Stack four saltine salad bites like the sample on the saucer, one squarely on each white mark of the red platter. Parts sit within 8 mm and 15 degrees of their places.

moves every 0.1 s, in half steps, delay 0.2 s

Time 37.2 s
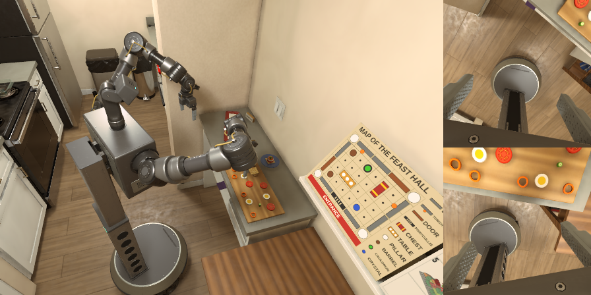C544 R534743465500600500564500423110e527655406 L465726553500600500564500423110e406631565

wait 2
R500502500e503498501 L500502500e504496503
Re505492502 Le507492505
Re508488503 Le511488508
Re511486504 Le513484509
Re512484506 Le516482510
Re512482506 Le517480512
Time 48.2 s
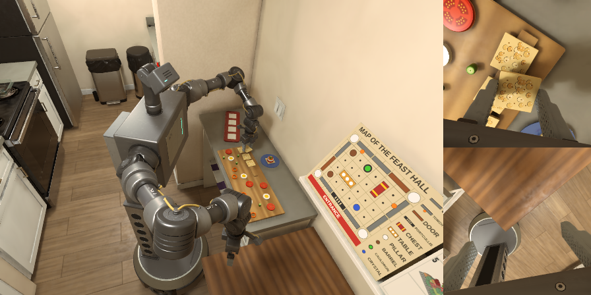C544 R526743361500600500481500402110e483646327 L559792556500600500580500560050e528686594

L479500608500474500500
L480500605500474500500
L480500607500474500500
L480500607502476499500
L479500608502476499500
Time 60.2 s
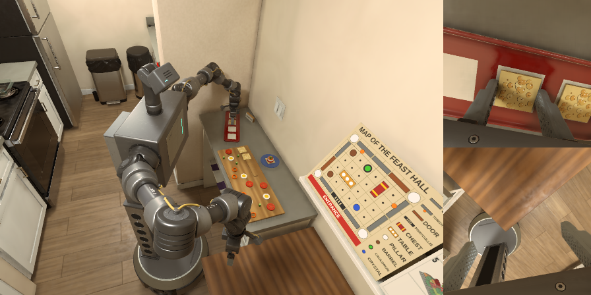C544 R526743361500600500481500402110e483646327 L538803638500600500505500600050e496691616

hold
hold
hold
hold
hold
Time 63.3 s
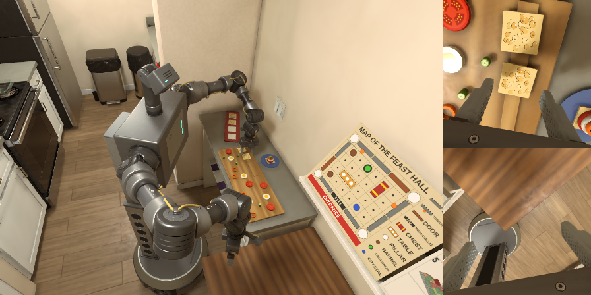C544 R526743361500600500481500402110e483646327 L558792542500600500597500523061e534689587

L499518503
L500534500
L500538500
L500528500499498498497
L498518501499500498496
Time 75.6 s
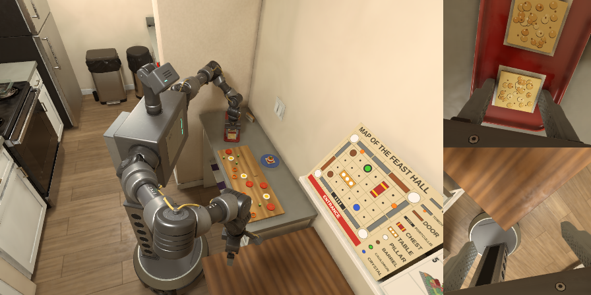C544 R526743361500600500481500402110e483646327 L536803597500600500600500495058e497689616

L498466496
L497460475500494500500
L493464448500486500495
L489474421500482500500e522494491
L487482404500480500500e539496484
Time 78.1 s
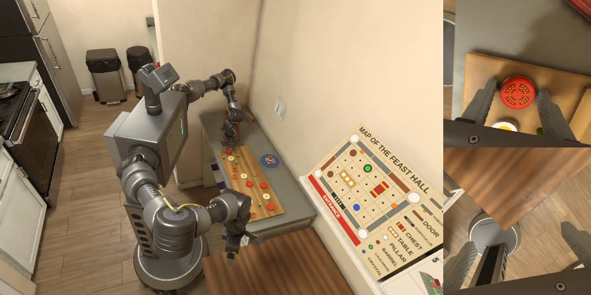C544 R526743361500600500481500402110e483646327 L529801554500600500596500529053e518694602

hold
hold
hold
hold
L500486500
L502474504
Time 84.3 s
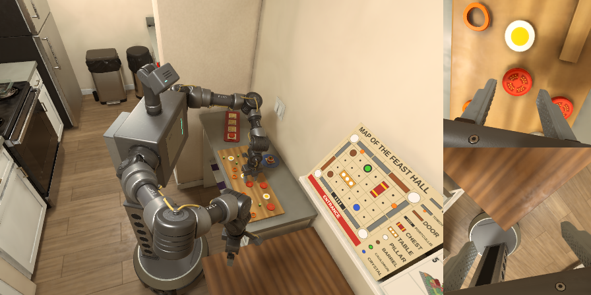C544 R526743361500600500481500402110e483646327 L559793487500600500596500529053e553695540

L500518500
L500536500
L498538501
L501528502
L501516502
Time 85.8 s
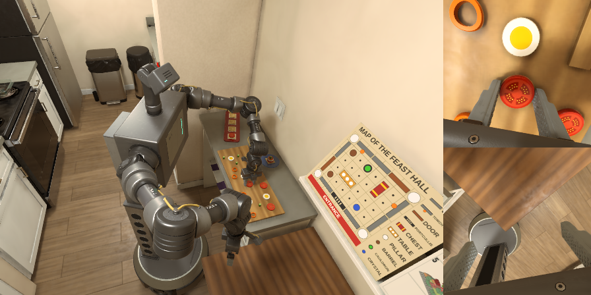C544 R526743361500600500481500402110e483646327 L559801487500600500596500529043e552700539

hold
L500484500
L498470505
L495466527
L493470554500498500500
L490476585
L486484604500498500500
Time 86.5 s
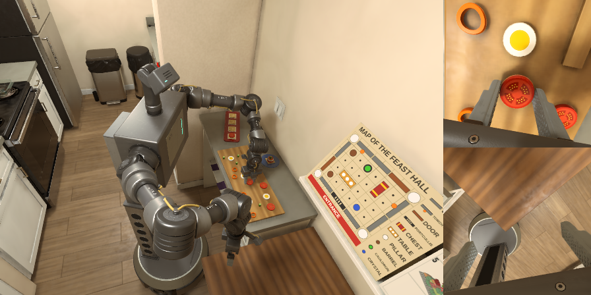C544 R526743361500600500481500402110e483646327 L558797488500600500596500529043e552697542

L485494612500498500500
L485498612500496500500e464482601
L482500611
L484500610500498500500
L484500610500498500500
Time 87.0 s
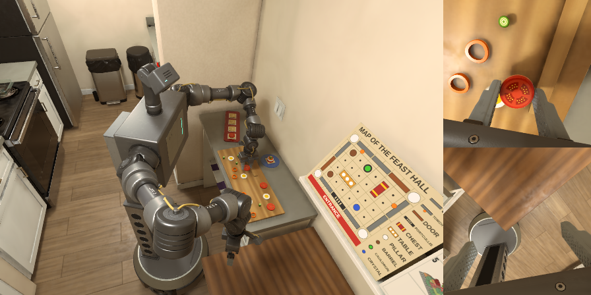C544 R526743361500600500481500402110e483646327 L555793515500600500595500531043e546692566

L485500612500496500500
L483500612
L485500612501498502500
L484500610500496500500
L484500610
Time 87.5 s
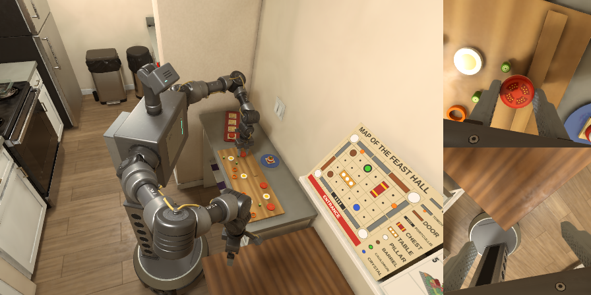C544 R526743361500600500481500402110e482646327 L551793544500600500594500533043e531690591

L482500611e428484559
L484500610502498499500
L486500609502496499500
L484500610
L485498612500496500500
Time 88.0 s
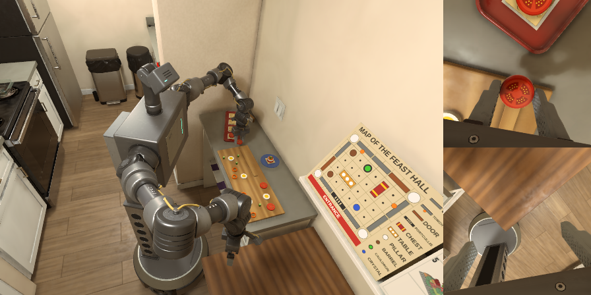C544 R526743361500600500481500402110e483646327 L547793573501600500594500535043e512687608

L484498610
L486500609
L484500610501498502500
L484502610501496502500
L486502609
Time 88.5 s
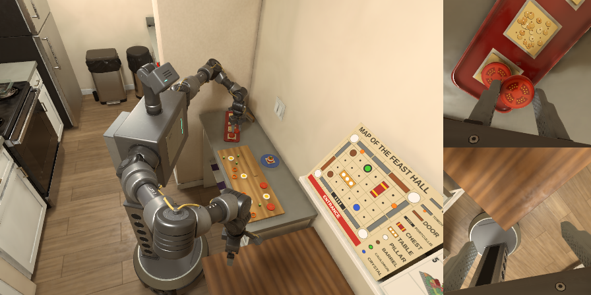C544 R526743361500600500481500402110e483646327 L543793599500600500593500538043e496686616

L485504603502498499500
L486506595502498499500
L489508574
L493508554500498500500
L498504528
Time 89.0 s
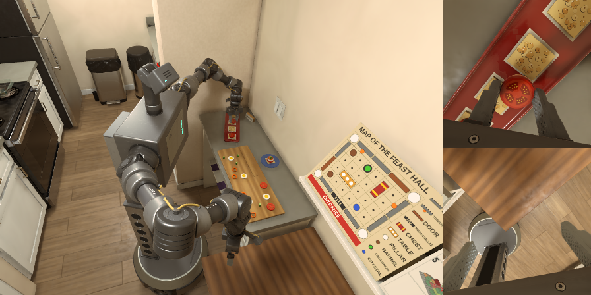C544 R526743361500600500481500402110e483646327 L539794630500600500592500540043e491686618

L499500512502498499500
hold
hold
hold
hold
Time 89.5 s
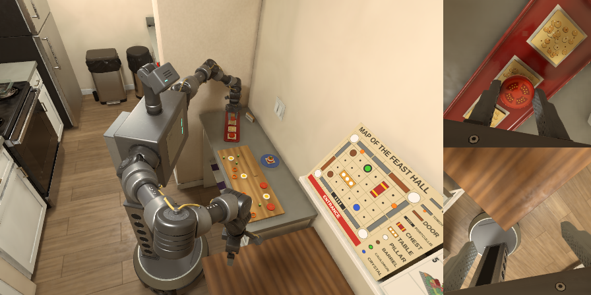C544 R526743361500600500481500402110e483646327 L538795638500600500591500541043e492687618

L502516499
L502530499
L500532500
L500524500
L499514498
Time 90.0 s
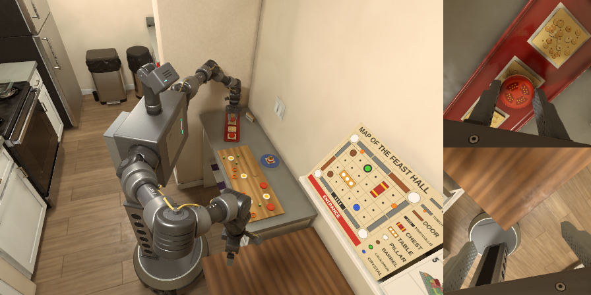C544 R526743361500600500481500402110e483646327 L538797637500600500591500541043e494688617

L499506498498500501510
hold
L500500500500500500500
hold
hold
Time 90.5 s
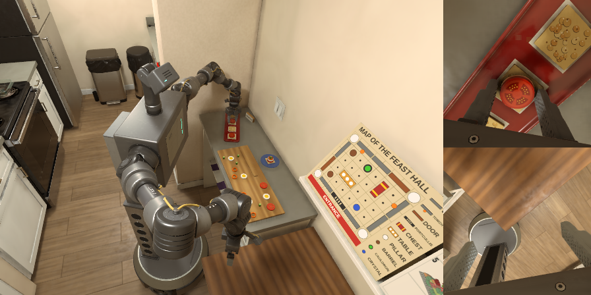C544 R526743361500600500481500402110e483646327 L538802637500600500591500541053e496690616

hold
L498484501
L500470496
L507466472
L515470444
L524476415
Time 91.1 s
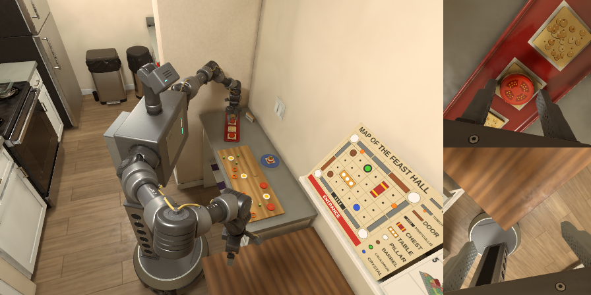C544 R526743361500600500481500402110e483646327 L538799637500600500591500541053e494689617

L528484398
L530492388e527492491
L531496385e543494484
L532498387
L529500386
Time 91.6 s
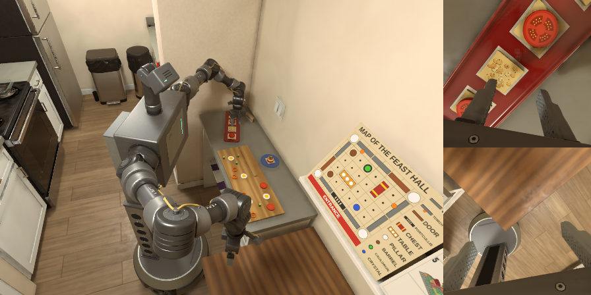C544 R526743361500600500481500402110e483646327 L543793618500600500591500541053e495686617

L531502390
L530500388
L530500388
L530500388
L531500385e574506442
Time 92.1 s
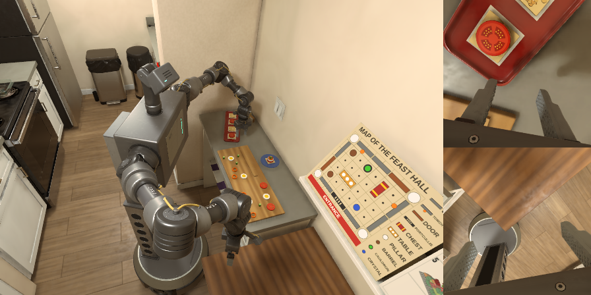C544 R526743361500600500481500402110e483646327 L552793586500600500591500541053e510687609

L530500388e575504435
L530498388e570502433
L530498388
L531500390
L531500390
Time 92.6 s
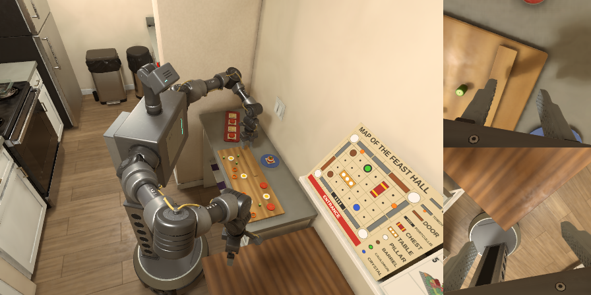C544 R526743361500600500481500402110e483646327 L560793556500600500591500541053e528688594

L530500388
L530500388
L530500388
L531498385
L530498388
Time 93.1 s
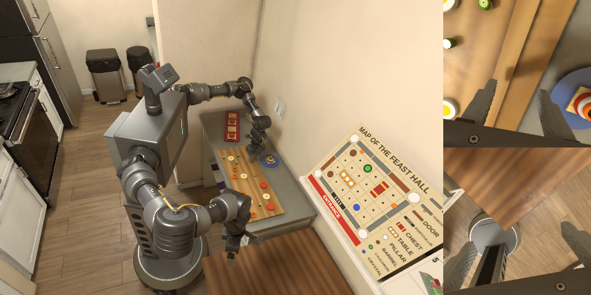C544 R526743361500600500481500402110e482646327 L568793527500600500591500541053e544691572

L529500389
L529500395
L527500405
L521498423
L513498445
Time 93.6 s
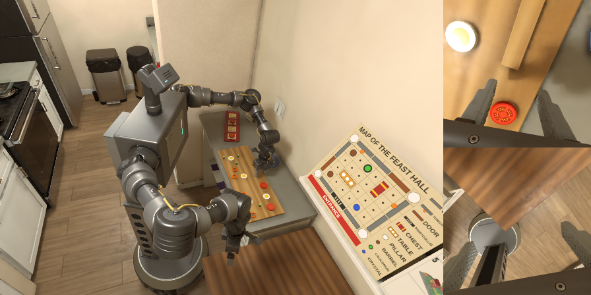C544 R526743361500600500481500402110e482646327 L576793498500600500591500541053e552694545

L508500472
hold
L501500502
hold
hold
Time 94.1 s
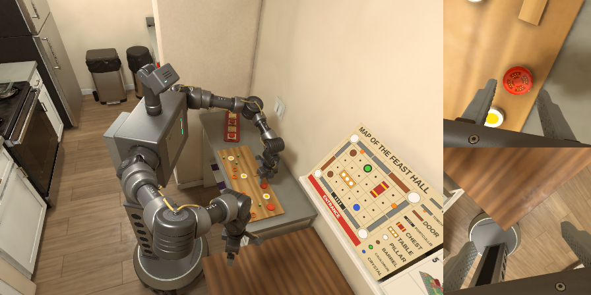C544 R526743361500600500481500402110e482646327 L580793485500600500591500541053e553695532

hold
L500518500
L500536500
L498538501
L498528501
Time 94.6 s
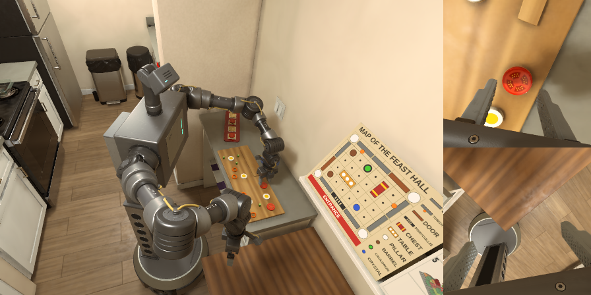C544 R526743361500600500481500402110e482646327 L580793485500600500591500541053e553696531

L500518500
L500510500
hold
hold
L499500503500500500490
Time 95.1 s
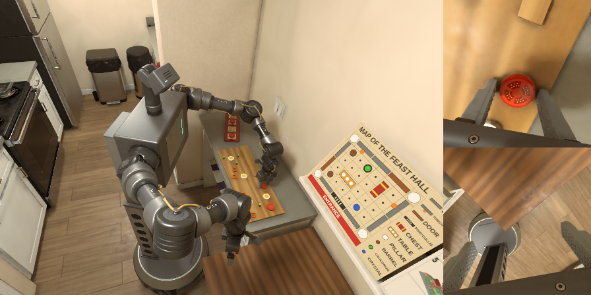C544 R526743361500600500481500402110e482646327 L580801485500600500591500541053e552701530

hold
L500500500
hold
hold
hold
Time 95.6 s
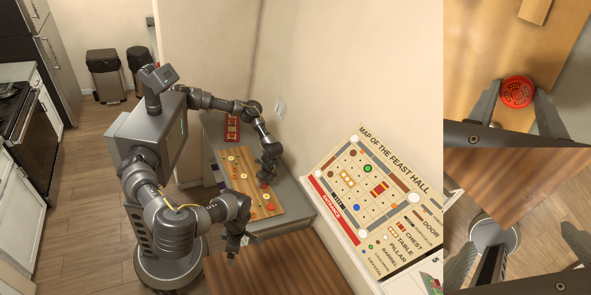C544 R526743361500600500481500402110e482646327 L580801485500600500591500541044e552701530

L500486500
L498472505
L493466528e504468536
L487472555
L481480585500498500500
L476486603
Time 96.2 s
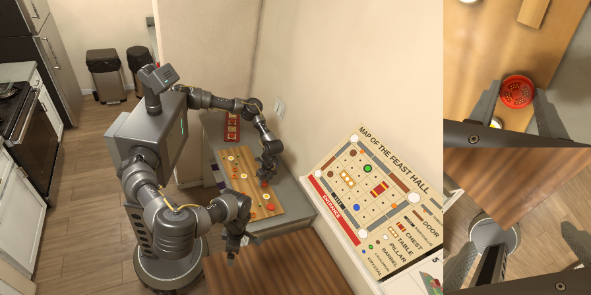C544 R526743361500600500481500402110e483646327 L579797487500600500591500541043e553697533

L473492611500498500500
L474498612500496500500
L473500611
L472500609
L472500609500498500500
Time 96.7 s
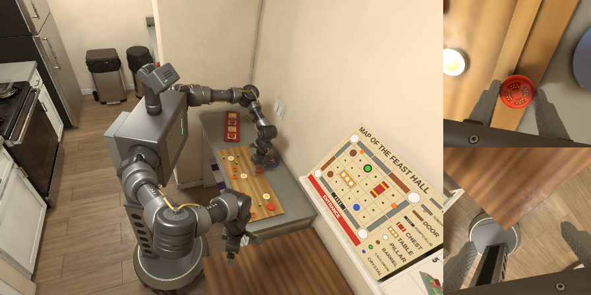C544 R526743361500600500481500402110e483646327 L574794510501600500591500542043e549693559

L473500611
L474500612501498502500
L474500612501498502500e446486577
L474500608500496500500e445484571
L473500611
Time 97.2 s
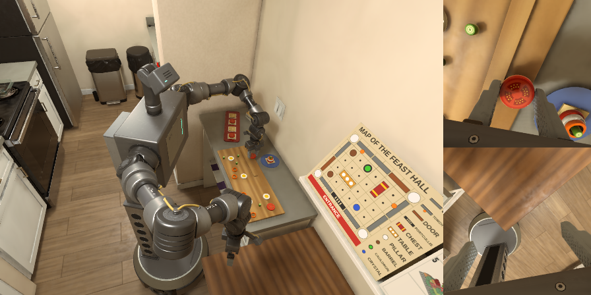C544 R526743361500600500481500402110e482646327 L566794542500600500590500544043e537691583

L472500609500498500500
L473500611500498500500
L473500611
L473500611500498500500
L475500610500498500500
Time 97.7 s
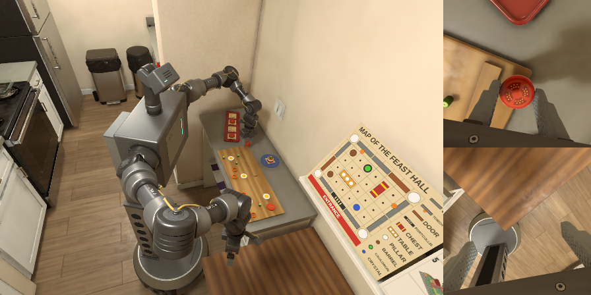C544 R526743361500600500481500402110e483646327 L560794570500600500589500546043e521688601

L474500608500496500500
L472500609
L473500611
L473500611501498502500
L473498611
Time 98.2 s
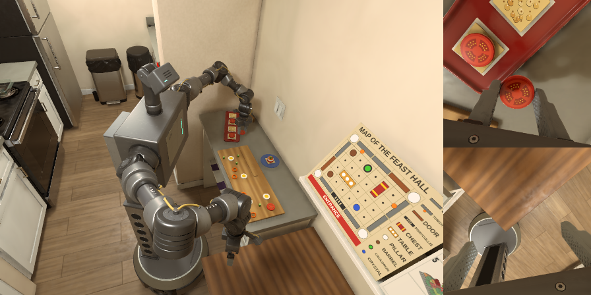C544 R526743361500600500481500402110e483646327 L553794597500600499588500548043e505687612

L475498610502498499500
L475500610502496499500
L472502609
L474502608500498500500
L476502603500498500500
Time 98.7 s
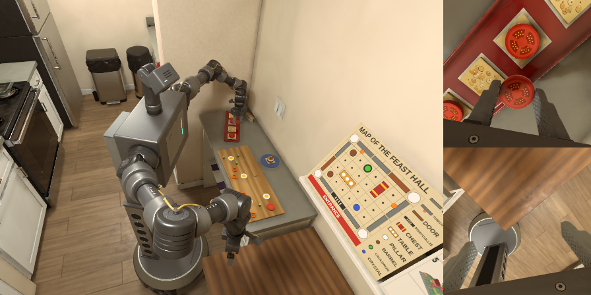C544 R526743361500600500481500402110e483646327 L546794629500600500586500550043e498687615

L479502594
L483504575502498499500e524520486
L487504557502498499500
L494502529
hold
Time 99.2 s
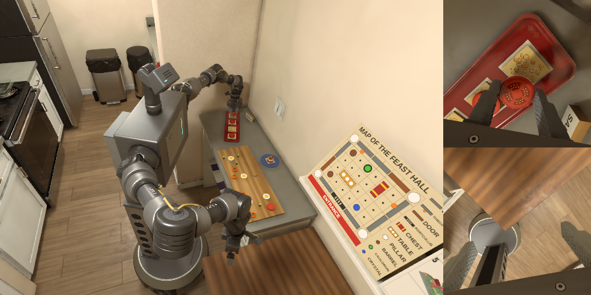C544 R526743361500600500481500402110e483646327 L540794652500600499586500552043e502692613

L498500501
hold
hold
hold
L500514500
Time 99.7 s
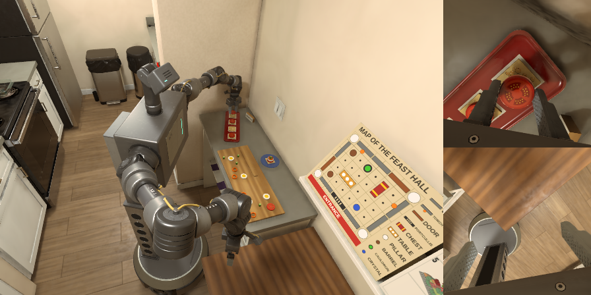C544 R526743361500600500481500402110e483646327 L539795658500600500585500552043e504694612

L500530500
L500532500
L502524499
L500514500
L500506500500500500510
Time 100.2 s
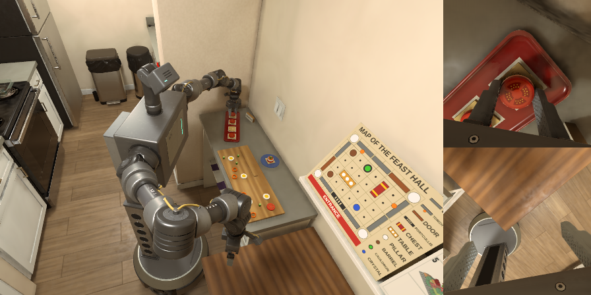C544 R526743361500600500481500402110e483646327 L539800658500600500585500552043e505698610

hold
hold
hold
hold
hold
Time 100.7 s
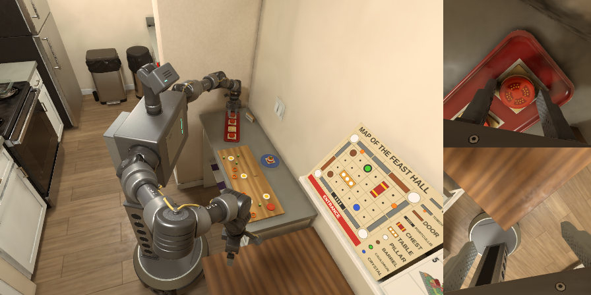C544 R526743361500600500481500402110e483646327 L539802658500600500585500552053e506700609

L500484500
L500470496
L505464473
L511468444500502500500
L518476414500504500500
L521484397500504500500
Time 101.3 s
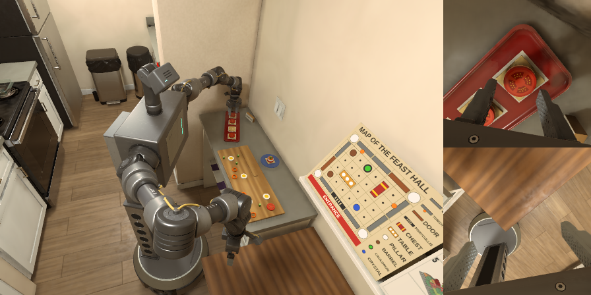C544 R526743361500600500481500402110e483646327 L540796654500600500585500552053e504694612

L524492389500504500500
L526496388500504500500
L526500388498504501500
L526500388498504501500
L526500388498504501500
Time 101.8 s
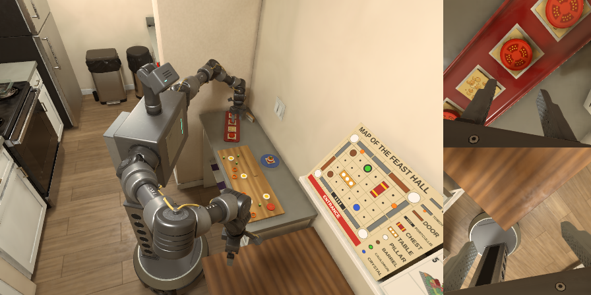C544 R526743361500600500481500402110e483646327 L546793627500600501587499549053e497687616

L524500389498504501500
L523500387500504500500e545498478
L523500387500504500500e551498473
L526500388498504501500e553498468
L524500389498504501500
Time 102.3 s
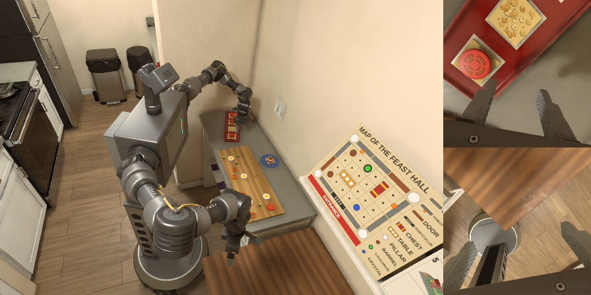C544 R526743361500600500481500402110e483646327 L552793598500600501589500546053e504686612

L524500389500504500500
L524500389500504500500
L524500389500504500500
L524500389500504500500
L525500386498504501500e565506433
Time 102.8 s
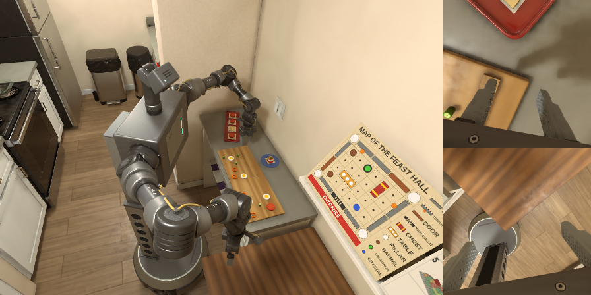C544 R526743361500600500481500402110e483646327 L558793571500600500590500543053e520688602

L526498388498504501500e562502430
L525498390500504500500e559504425
L524500389500504500500e558508417
L524500389499504498500
L524500389500504500500
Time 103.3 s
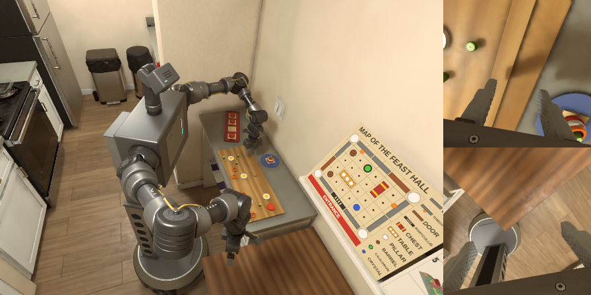C544 R526743361500600500481500402110e483646327 L565793539500600500592500539053e536690584

L524500389500504500500
L524500389500504500500
L525498390500504500500
L525498390500504500500
L524500389499504498500
